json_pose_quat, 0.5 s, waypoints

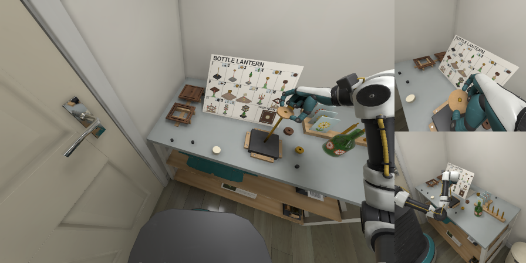R 510 -288 947, -11 41 -91, 96 26 1, 32, tips 17 15 109, 16 79 109, 6 45 63, -11 43 56, -22 42 51. Base. Head 4 46. Camera 137 1 1320, 59 5 -81, 7 -100 -1
{"arm": {"position": [0.510, -0.288, 0.947], "rotation": [0.170, -0.593, -0.776, -0.133], "gripper": 0.032, "thumb": [0.017, 0.015, 0.109], "index": [0.016, 0.079, 0.109], "middle": [0.006, 0.045, 0.063], "ring": [-0.011, 0.043, 0.056], "little": [-0.022, 0.042, 0.051]}, "base": [0.000, 0.000, 0.000], "head": [0.067, 0.802]}

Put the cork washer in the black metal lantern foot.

{"arm": {"position": [0.510, -0.287, 0.817], "rotation": [0.172, -0.592, -0.776, -0.134], "gripper": 0.016, "thumb": [0.017, 0.024, 0.107], "index": [0.017, 0.071, 0.107], "ring": [-0.010, 0.043, 0.056], "little": [-0.022, 0.042, 0.052]}}
